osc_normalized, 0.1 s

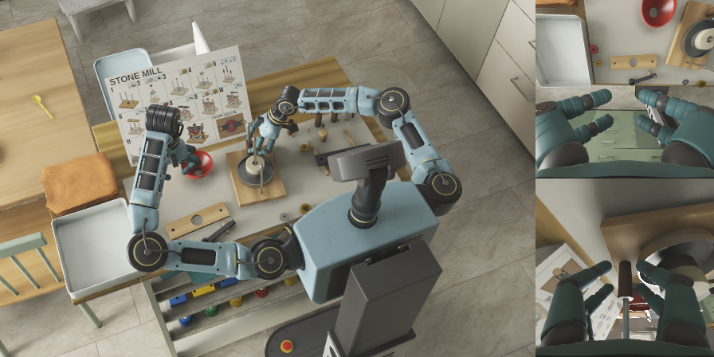R 562 72 75, 12 44 -89, -96 26 0, 31, tips 19 -24 131, 19 22 131, -19 24 131, -19 -24 131. L 401 361 300, 0 0 -100, 0 -100 0, 28, tips 19 23 110, 19 -22 109, -19 -22 109, -19 22 109. Base. Camera -529 487 1649, 51 -21 -83, -38 -92 1

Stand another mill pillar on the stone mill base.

[-0.003, 0.000, -0.004, 0.000, 0.000, 0.000, 0.33, 0.000, 0.000, 0.000, 0.000, 0.009, 0.006, 0.000, 0.000, 0.000, 0.000, 0.000, 0.000, 0.000, 0.000, 0.000, 0.000, 0.000, 0.000, 0.48, 0.000, 0.000, 0.000, 0.000, 0.000, 0.000, 0.000, 0.000, 0.000, 0.000, 0.000, 0.000, 0.000, 0.000, 0.000]
